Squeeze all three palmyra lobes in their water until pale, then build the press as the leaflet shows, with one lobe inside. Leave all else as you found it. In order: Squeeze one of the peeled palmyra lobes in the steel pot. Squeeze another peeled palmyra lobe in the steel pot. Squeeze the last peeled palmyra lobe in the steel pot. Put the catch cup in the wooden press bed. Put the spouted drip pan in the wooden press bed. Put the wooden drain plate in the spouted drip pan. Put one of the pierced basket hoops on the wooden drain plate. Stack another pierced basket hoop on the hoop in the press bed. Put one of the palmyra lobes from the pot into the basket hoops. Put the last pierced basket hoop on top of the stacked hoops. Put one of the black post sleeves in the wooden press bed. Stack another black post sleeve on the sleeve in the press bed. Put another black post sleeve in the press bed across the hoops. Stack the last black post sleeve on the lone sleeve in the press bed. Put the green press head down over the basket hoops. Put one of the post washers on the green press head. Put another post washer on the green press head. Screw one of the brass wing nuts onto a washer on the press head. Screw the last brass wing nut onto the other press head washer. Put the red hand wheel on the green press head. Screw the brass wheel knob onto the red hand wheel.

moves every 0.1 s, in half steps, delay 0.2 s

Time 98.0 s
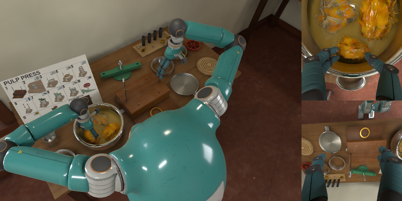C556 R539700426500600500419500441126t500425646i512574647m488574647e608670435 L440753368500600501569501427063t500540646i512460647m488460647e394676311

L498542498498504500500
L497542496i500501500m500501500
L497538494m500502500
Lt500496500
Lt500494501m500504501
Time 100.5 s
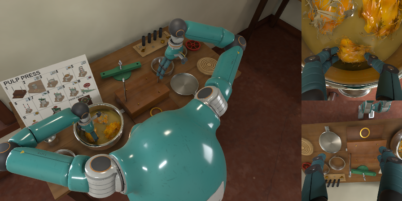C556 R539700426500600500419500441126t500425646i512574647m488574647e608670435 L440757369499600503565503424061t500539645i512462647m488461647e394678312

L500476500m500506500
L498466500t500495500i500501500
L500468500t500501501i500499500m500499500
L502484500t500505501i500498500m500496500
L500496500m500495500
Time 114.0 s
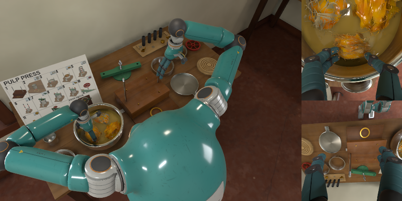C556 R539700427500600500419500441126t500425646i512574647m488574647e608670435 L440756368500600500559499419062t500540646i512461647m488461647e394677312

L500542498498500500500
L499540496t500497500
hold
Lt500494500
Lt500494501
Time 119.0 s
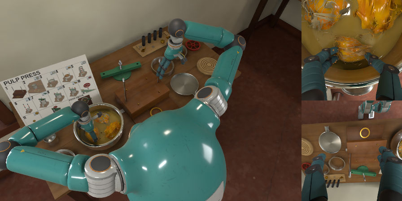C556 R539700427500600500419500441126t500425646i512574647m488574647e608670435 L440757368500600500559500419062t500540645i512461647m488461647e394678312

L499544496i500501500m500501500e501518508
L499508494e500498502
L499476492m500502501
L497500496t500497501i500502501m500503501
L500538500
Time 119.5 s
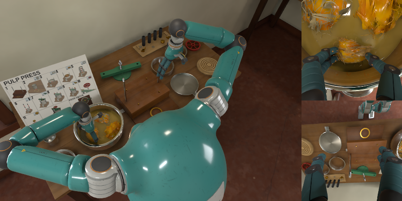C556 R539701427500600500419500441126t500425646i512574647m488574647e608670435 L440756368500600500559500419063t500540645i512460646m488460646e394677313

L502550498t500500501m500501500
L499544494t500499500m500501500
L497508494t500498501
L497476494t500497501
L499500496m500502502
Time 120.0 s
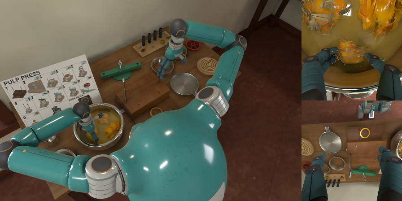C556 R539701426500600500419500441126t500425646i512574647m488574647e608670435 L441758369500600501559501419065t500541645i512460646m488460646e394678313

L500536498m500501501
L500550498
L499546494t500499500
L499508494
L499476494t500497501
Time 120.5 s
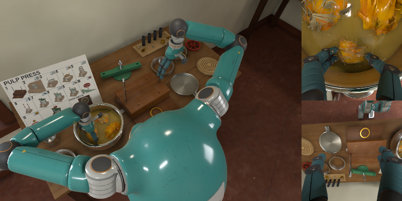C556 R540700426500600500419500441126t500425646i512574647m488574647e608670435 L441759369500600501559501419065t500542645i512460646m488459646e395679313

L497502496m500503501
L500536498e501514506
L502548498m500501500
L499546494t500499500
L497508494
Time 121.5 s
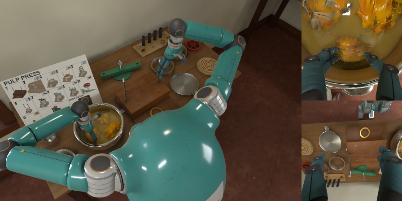C556 R539700426500600500419500441126t500425646i512574647m488574647e608670435 L440758369500600501559500419063t500541646i512461647m488461646e394679313

L499508494m500501501
L499476494
L499500496t500497501
L500536498e503514506
L502550498t500499500
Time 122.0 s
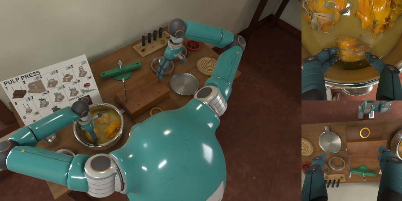C556 R539700427500600500419500441126t500425646i512574647m488574647e608670435 L440757368500600500559500419062t500540645i512461647m488461647e394678313

L499544496
L497506494
L497468494m500503501
L497454496t500498501m500503501
L500452500
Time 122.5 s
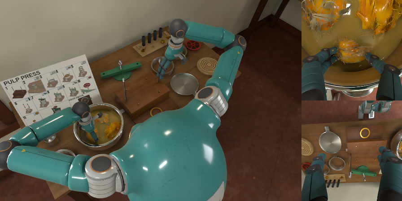C556 R539701427500600499419500441126t500425646i512574647m488574647e608670435 L440756368500600500559500419063t500540645i512460646m488460647e394677313

L502472500t500501500m500501500
Lt500501500i500499500m500499500
L500500500m500499500
hold
hold
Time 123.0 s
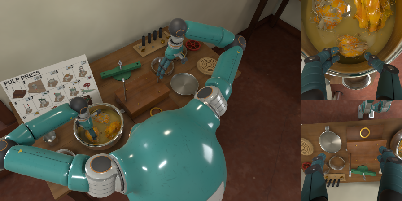C556 R539700427500600500419500441126t500425646i512574647m488574647e608670435 L440750368500600499559500419062t500540645i512461647m488461647e394674312

hold
hold
hold
hold
hold
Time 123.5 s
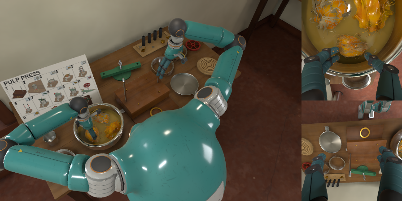C556 R539700426500600500419500441126t500425646i512574647m488574647e608670435 L440750368500600500559500419062t500540646i512461647m488461647e394674312

hold
hold
hold
hold
hold
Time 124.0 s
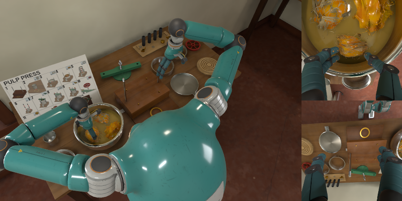C556 R539700426500600500419500441126t500425646i512574647m488574647e608670435 L440750368500600500559500419062t500540646i512461647m488461647e394674312

hold
hold
hold
L498520500
L498538498502500500500
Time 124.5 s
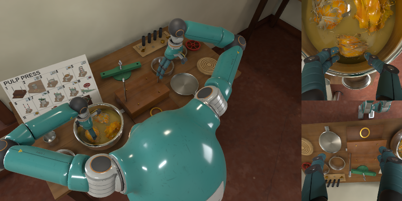C556 R539700426500600500419500441126t500425646i512574647m488574647e608670435 L441750368500600499559499419062t500540646i512461647m488461647e394674312

L498546498
L500544500
L500540500
L499542496
L499540494i500501501
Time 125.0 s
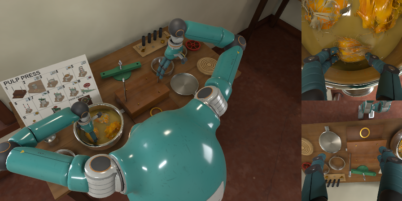C556 R539700426500600500419500441126t500425646i512574647m488574647e608670435 L440758369500600501559501419065t500542645i512460646m488460646e394679312

Lt500496501
Lm500502501
Lt500495501
Lt500494501m500503501
Li500503502
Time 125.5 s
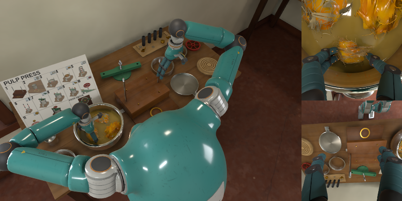C556 R539701426500600500419500441126t500425646i512574647m488574647e608670435 L440759369500600502559502419067t500543645i512460646m488459646e394680312

L497536494t500493502m500504502
L497534494
L497502494t500492501e501492504
L497476494
L499504496t500493500i500504501m500505501
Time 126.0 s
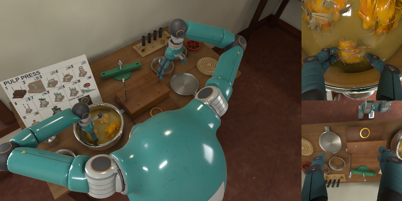C556 R539701426500600500419500441126t500425646i512574647m488574647e608670435 L440758368500600501559501419065t500541646i512460647m488460647e394678312

L500540500m500503500
L502552498t500499500i500501500m500500499
L501548494t500499500
L497510492t500499500i500501500
L497478492t500499500
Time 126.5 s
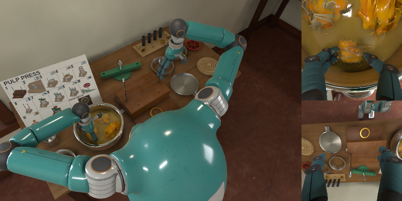C556 R540700426500600500419500441126t500425646i512574647m488574647e608670435 L441759369500600502559502419061t500539645i512460646m488460646e394679312

L499504496t500500501
L500538500t500501501
L502550498t500502500
L499546494i500500501m500500501
L497508492t500500501m500501501
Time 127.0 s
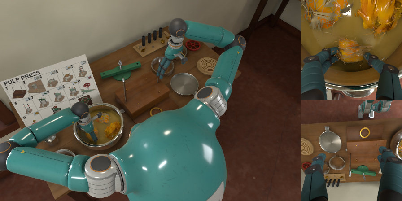C556 R539700426500600500419500441126t500425646i512574647m488574647e608670435 L440758369500600502559502419063t500540645i512461646m488460646e394679312

L497476492e500478498
L499502496i500501501m500502501
L502538500
L502550498
L499544494t500498500
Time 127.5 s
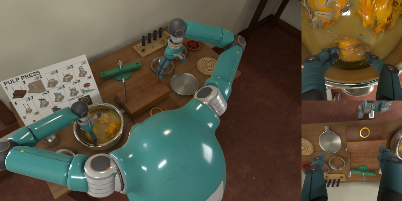C556 R539700426500600500419500441126t500425646i512574647m488574647e608670435 L440758369500600502559501419065t500542646i512460646m488460646e394678312

L499508492i500502501
L499476492t500496500i500503501
L499502496t500497501m500503501
L500538500
L502550498t500499500i500501500m500501500
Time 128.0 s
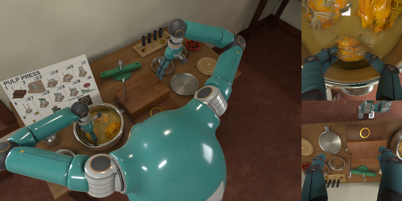C556 R539700427500600500419500441126t500425646i512574647m488574647e608670435 L440757368500600501559501419062t500540645i512461647m488461647e394678312

L499546494t500499500
L497508494
L497476494t500497501m500503501
L499502496i500503501m500503501e501494504
L500536498t500498501i500503501
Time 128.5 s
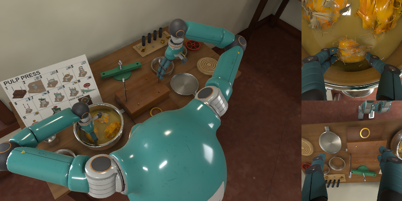C556 R539701427500600499419500441126t500425646i512574647m488574647e608670435 L440757368500600501559500419064t500541645i512460646m488460646e394678312

L502548498t500499500i500501500m500501500
L499546496i500501501
L497508494i500502501
L497476492
L499500496t500497502m500503502
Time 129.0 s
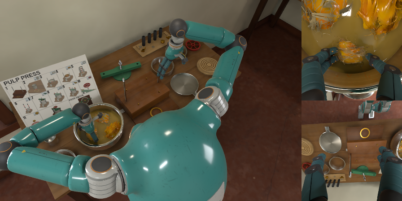C556 R539701426500600500419500441126t500425646i512574647m488574647e608670435 L440758368500600502559501419064t500541645i512460646m488460646e394678312

L500538500i500503501m500502501
L500550498t500500501i500501500m500500501
L499546494t500499500m500501500
L499510494
L499476494
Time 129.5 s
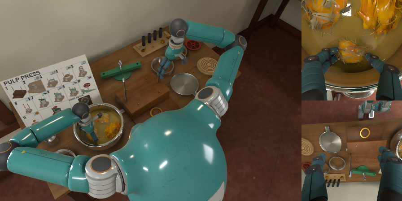C556 R540700426500600500419500441126t500425646i512574647m488574647e608670435 L440759369500600502559502419065t500542645i512460646m488460646e394679312

L497502496t500498501
L500538498i500502501e503514508
L502550498i500501500e505524509
L499544496i500501501m500501501e503522508
L497508494
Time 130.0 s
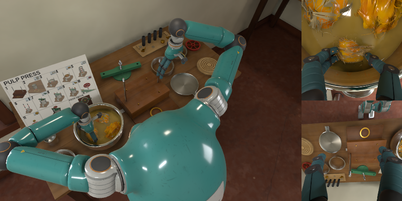C556 R539700426500600500419500441126t500425646i512574647m488574647e608670435 L441759369500600502559502419065t500542645i512460646m488460646e394679313

L497476492
L497500496t500497500i500503501m500503501
L500538500
L502550498t500499500i500501500m500501500
L499546494m500501500
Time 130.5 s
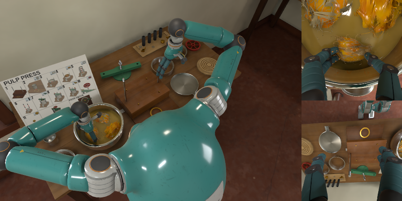C556 R539700426500600500419500441126t500425646i512574647m488574647e608670435 L440758369500600501559501419063t500541645i512460646m488460646e394678312

L497508494
L497476494i500503501
L499502496m500503501
L500536498m500502501
L502548498i500501500m500501500
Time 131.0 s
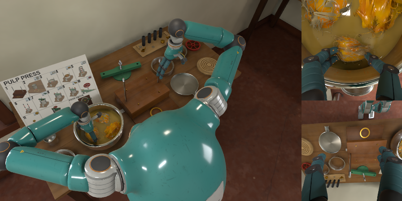C556 R539700427500600500419500441126t500425646i512574647m488574647e608670435 L440757368500600501559500419062t500540646i512461647m488461646e394678312

L499546496
L497508494i500502501m500502501e500496502
L497476492
L499502496
L500538500
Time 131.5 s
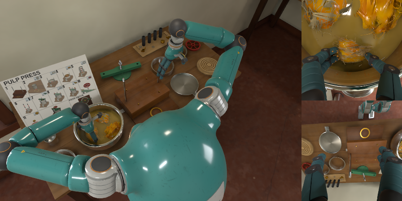C556 R539701427500600499419500441126t500425646i512574647m488574647e608670435 L440757368500600501559500419063t500540646i512460646m488460646e394677312

L500550498
L499546494t500499500
L499508494t500498501
L499476492t500497501
L497502496
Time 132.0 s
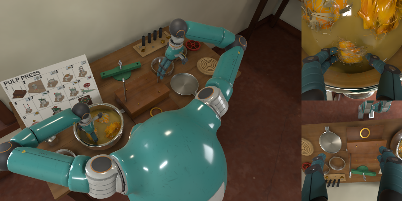C556 R539701426500600500419500441126t500425646i512574647m488574647e608670435 L440758369500600502559501419064t500541645i512460646m488460646e394678312

L500538500i500502501
L502548498i500501500
L499544494t500498500m500501500
L497508494
L497476494t500497501e500478498
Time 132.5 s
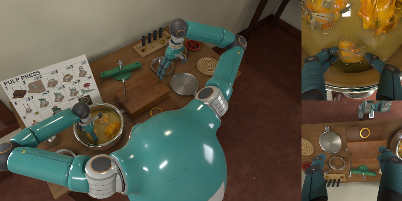C556 R539700426500600500419500441126t500425646i512574647m488574647e608670435 L441759369500600502559502419065t500542645i512460646m488459646e394679312

L499502496
L500536500i500502501m500502501
L502550498i500500501m500500501
L499546494t500499500i500501501m500501501
L497508492i500502501m500502501
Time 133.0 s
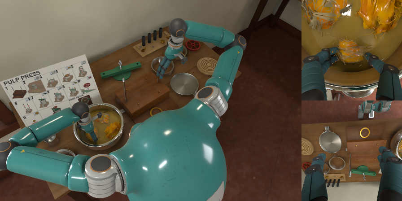C556 R539700426500600500419500441126t500425646i512574647m488574647e608670435 L440759369500600502559502419064t500541645i512460646m488460646e394679312

L497468492
L499454496t500498501i500503501m500504501
L500452500m500502500
L502472500t500501500
L500490500t500501500i500499500m500499500
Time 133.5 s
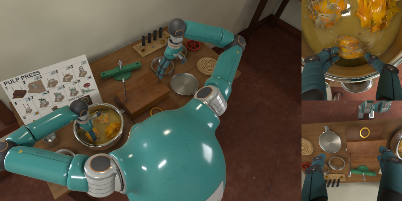C556 R539700426500600500419500441126t500425646i512574647m488574647e608670435 L440751368500600501559500419060t500539646i512462647m488462647e394675311

hold
hold
hold
hold
hold
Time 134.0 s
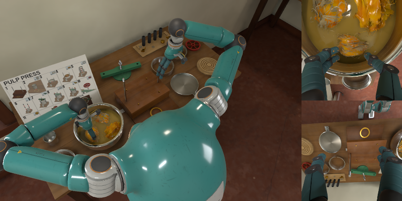C556 R539700426500600500419500441126t500425646i512574647m488574647e608670435 L440749368500600500559500419062t500540646i512461647m488461647e394674311

hold
hold
hold
hold
hold
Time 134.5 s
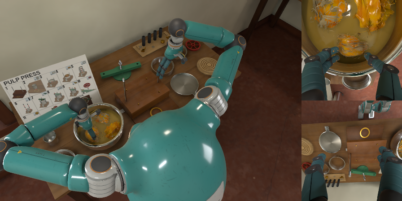C556 R539700426500600500419500441126t500425646i512574647m488574647e608670435 L440749368500600500559500419062t500540646i512461647m488461647e394674311

hold
hold
hold
hold
hold
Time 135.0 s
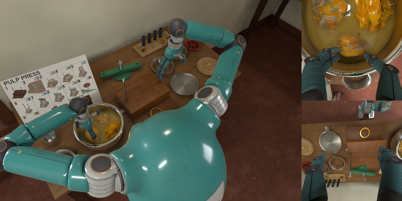C556 R539700426500600500419500441126t500425646i512574647m488574647e608670435 L440750368500600500559500419062t500540646i512461647m488461647e394674311

L500504500
L500520500
L498538500498500500500
L498546500
L498544502e501520510
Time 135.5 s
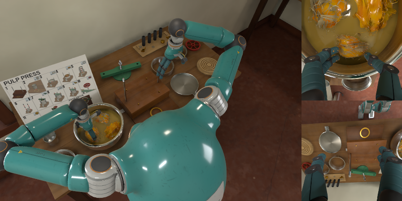C556 R539700426500600500419500441126t500425646i512574647m488574647e608670435 L440754368500600500559500419062t500540646i512461647m488461647e394676312

L500540502e501516508
L500544498
L499540496m500501500
Lt500496501i500501501
Lt500495501
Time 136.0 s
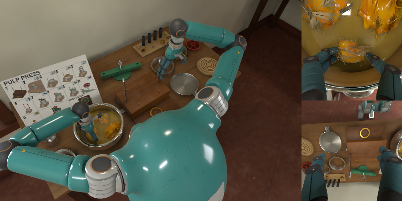C556 R539700426500600500419500441126t500425646i512574647m488574647e608670435 L440759369500600501559501419067t500544645i512460646m488460646e394678313

L497534494t500494501i500502501m500502501
hold
Lt500493501m500503502
L497538494t500492501i500503502
L497534494t500491501
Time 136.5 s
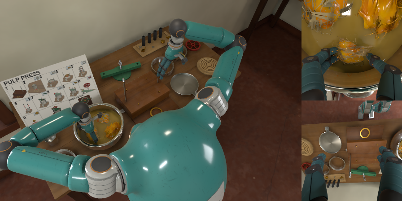C556 R539701426500600500419500441126t500425646i512574647m488574647e608670435 L440759369500600501559501419067t500544645i512460646m488459645e394679313

L499502494m500504502
L499476494t500490501
L498502498
L498540500i500504500
L501552496t500499500i500501500m500501499
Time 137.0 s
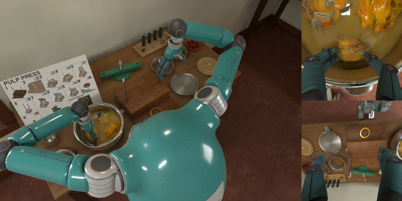C556 R539700427500600500419500441126t500425646i512574647m488574647e608670435 L440757369500600500559500419058t500536646i512461647m488462648e394678312

L499548494t500500501
L497512494t500500501m500501500
L497478492t500500501
L499504496
L500540498t500501500
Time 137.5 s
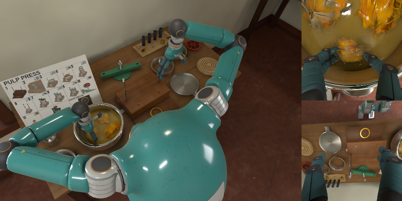C556 R539701427500600499419500441126t500425646i512574647m488574647e608670435 L440756368500600500559500419060t500538646i512461647m488461646e394678312

L502552498t500502500m500499500e503522510
L499546494i500501500
L499508494m500501501
L497476492
L497502496
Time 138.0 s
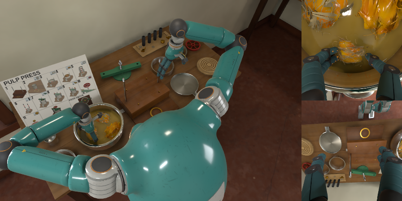C556 R539701426500600500419500441126t500425646i512574647m488574647e608670435 L440758369500600501559501419064t500541645i512460646m488459646e394678313

L500538498
L502550498
L501546494t500498500
L499508494
L499476492
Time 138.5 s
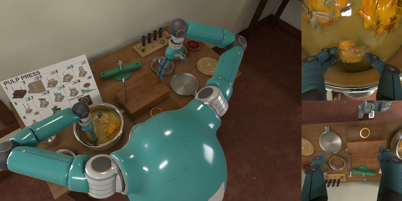C556 R540700426500600500419500441126t500425646i512574647m488574647e608670435 L440759369499600502559502419066t500543645i512460645m488459646e394679313

L497502496t500497501i500503502m500503501
L500538498
L502550498t500499500i500501500m500501500
L499546494t500499500
L497508494
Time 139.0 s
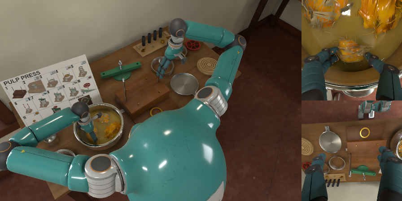C556 R539700426500600500419500441126t500425646i512574647m488574647e608670435 L440759369499600502559502419065t500542645i512460646m488460646e394679313

L499476492t500497501e498478498
L499502496t500497501i500503502m500503501
L500538500
L500550498t500499500i500501500m500501500
L499546494m500501500
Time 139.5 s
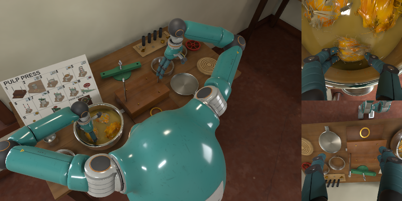C556 R539700426500600500419500441126t500425646i512574647m488574647e608670435 L440758369500600501559501419064t500541645i512460646m488461646e394678313

L499508494i500502501
L499476494
L497502496t500497501m500502501
L500538498i500503501
L502550498t500500501i500501500
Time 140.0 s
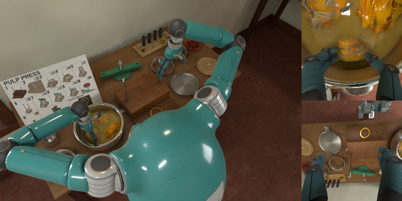C556 R539700427500600500419500441126t500425646i512574647m488574647e608670435 L440757368500600500559500419062t500540645i512461647m488461646e394678312

L499546494
L497508494t500498501
L497476492i500503501e499478496
L497502496
L500538498i500503501m500502501
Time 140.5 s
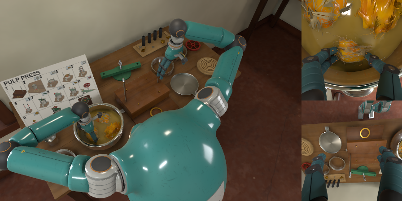C556 R539701427501600499419500441126t500425646i512574647m488574647e608670435 L440757368500600500559500419063t500540646i512460646m488460646e394677312

L502552498i500501500m500500501
L499546496t500499500m500501501
L499508494
L499476492t500497501
L497502496m500503501
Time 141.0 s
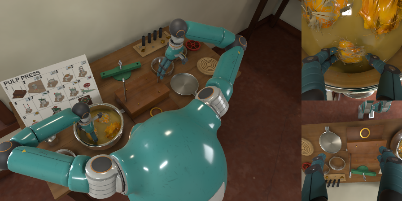C556 R539701426500600500419500441126t500425646i512574647m488574647e608670435 L440758369500600501559501419065t500541645i512459646m488459646e394678313

L500538500i500503501
L502550498i500501501m500501500
L499546494t500498500m500501500
L497508494m500502500
L499476492i500503501
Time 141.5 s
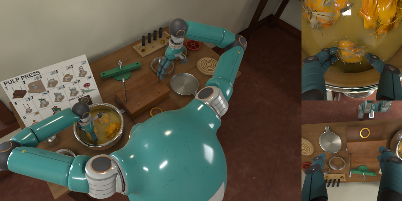C556 R540700426500600500419500441126t500425646i512574647m488574647e608670435 L440759369499600502559502419066t500542645i512459646m488459646e394679313

L499502496t500497501m500503500e500494502
L500538500m500502500
L500548498t500499500m500501500
L497546496
L497508494
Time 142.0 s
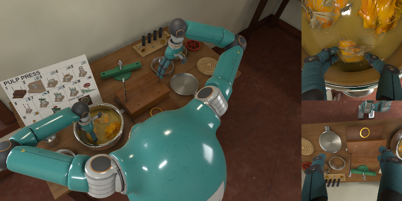C556 R539700426500600500419500441126t500425646i512574647m488574647e608670435 L440759369500600501559501419065t500542645i512460646m488460646e394678313

L499476492
L499502496t500497501m500502501
L500536500i500503501
L500550498i500501500
L497546496t500499501m500501501
